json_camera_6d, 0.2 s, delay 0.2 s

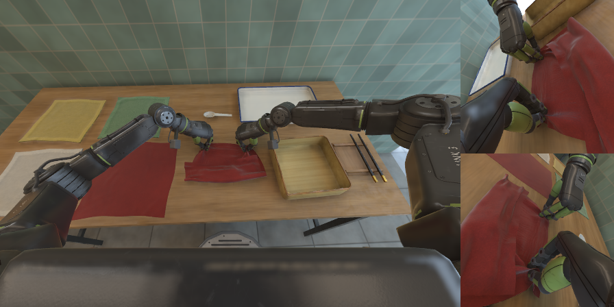R 57 -22 682, 0 53 85, -98 -18 11, 0, tips 16 33 123, 23 44 124, 6 42 123, -10 43 56, -22 42 51. L -99 -28 684, 2 53 85, -95 26 -14, 0, tips 15 -39 124, 25 -47 125, 6 -42 123, -10 -43 56, -22 -41 51. Base. Head 0 57. Camera 576, 0 -54 -84
{"right": {"position": [0.057, -0.022, 0.682], "rotation": [-0.210, 0.829, -0.518, -0.978, -0.179, 0.110], "gripper": 0.000, "thumb": [0.016, 0.033, 0.123], "index": [0.023, 0.044, 0.124], "middle": [0.006, 0.042, 0.123], "ring": [-0.010, 0.043, 0.056], "little": [-0.022, 0.042, 0.051]}, "left": {"position": [-0.099, -0.028, 0.684], "rotation": [0.299, 0.806, -0.511, -0.954, 0.262, -0.145], "gripper": 0.000, "thumb": [0.015, -0.039, 0.124], "index": [0.025, -0.047, 0.125], "middle": [0.006, -0.042, 0.123], "ring": [-0.010, -0.043, 0.056], "little": [-0.022, -0.041, 0.051]}, "base": [0.000, 0.000, 0.000], "head": [-0.002, 0.999]}

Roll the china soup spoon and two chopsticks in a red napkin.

{"right": {"position": [0.058, -0.024, 0.667], "rotation": [-0.211, 0.822, -0.529, -0.977, -0.171, 0.125], "gripper": 0.000, "thumb": [0.019, 0.062, 0.110], "index": [0.017, 0.031, 0.116], "middle": [0.003, 0.031, 0.115], "ring": [-0.010, 0.043, 0.056], "little": [-0.021, 0.042, 0.051]}, "left": {"position": [-0.099, -0.030, 0.668], "rotation": [0.298, 0.793, -0.532, -0.954, 0.255, -0.156], "gripper": 0.000, "thumb": [0.019, -0.074, 0.106], "index": [0.017, -0.031, 0.116], "middle": [0.004, -0.030, 0.115], "ring": [-0.010, -0.044, 0.055], "little": [-0.022, -0.041, 0.051]}, "base": [0.000, 0.000, 0.000], "head": [-0.002, 0.999]}
